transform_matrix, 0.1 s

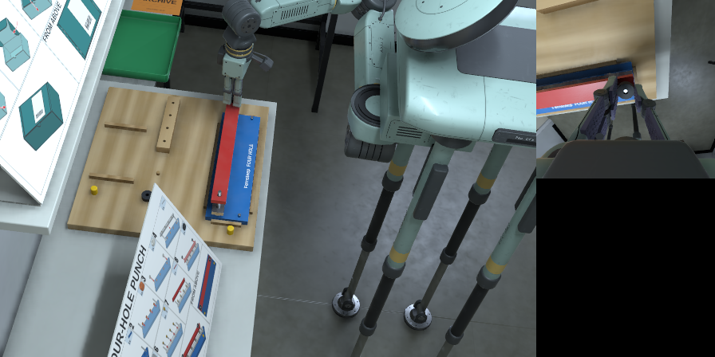R 558 -148 946, 0 0 -100, -18 -98 0, 25. Base. Camera 483 1234 2311, -2 -64 -77, -99 -9 10
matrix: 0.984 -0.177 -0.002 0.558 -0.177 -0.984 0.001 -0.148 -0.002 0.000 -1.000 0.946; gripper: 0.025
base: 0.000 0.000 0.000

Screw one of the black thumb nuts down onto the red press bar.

matrix: 0.764 -0.645 -0.001 0.558 -0.645 -0.764 0.001 -0.148 -0.002 0.000 -1.000 0.946; gripper: 0.020
